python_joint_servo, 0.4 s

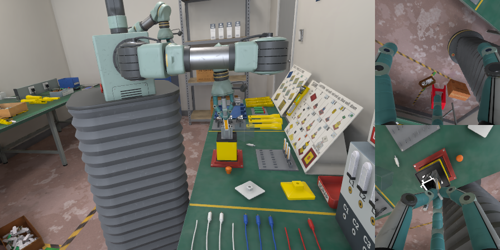R joints 89 33 -94 130 -133 109 58, 377 -121 215, 7 -4 -100, -100 -7 -7, 2, tips 0 -7 147, 10 6 147, -7 4 146. L joints 150 82 -116 116 -136 158 -92, 304 450 432, 0 0 -100, 50 -87 0, 142, tips 0 82 147, 71 -41 147, -71 -41 147. Torso joints 430. Base. Camera -35 -911 532, 28 89 -37, 94 -33 -8
right.servo_j([1.547, 0.584, -1.632, 2.278, -2.320, 1.910, 1.015])
right.gripper.move(0.002)
right.move_thumb(0.000, -0.007, 0.147)
right.move_index(0.010, 0.006, 0.147)
right.move_middle(-0.007, 0.004, 0.146)
left.servo_j([2.620, 1.435, -2.018, 2.025, -2.378, 2.764, -1.599])
left.gripper.move(0.142)
left.move_thumb(0.000, 0.082, 0.147)
left.move_index(0.071, -0.041, 0.147)
left.move_middle(-0.071, -0.041, 0.147)
torso.move(0.430)
base.move(0.000, 0.000, 0.000)

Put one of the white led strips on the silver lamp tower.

right.servo_j([1.511, 0.598, -1.622, 2.215, -2.277, 1.872, 0.958])
right.gripper.move(0.000)
right.move_thumb(0.001, 0.000, 0.143)
right.move_index(-0.002, -0.004, 0.139)
right.move_middle(0.000, 0.005, 0.144)
